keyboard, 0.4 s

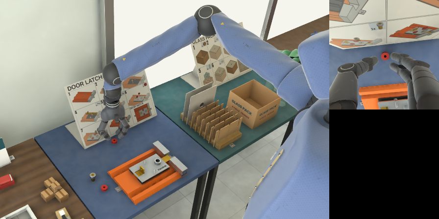R -149 1229 1283, 1 100 1, 87 -1 49, 32, tips 0 -28 177, 15 27 178, -15 27 178. Base. Camera 1283, 4 64 77, 100 -7 0

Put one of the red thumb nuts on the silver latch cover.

> f20 w1
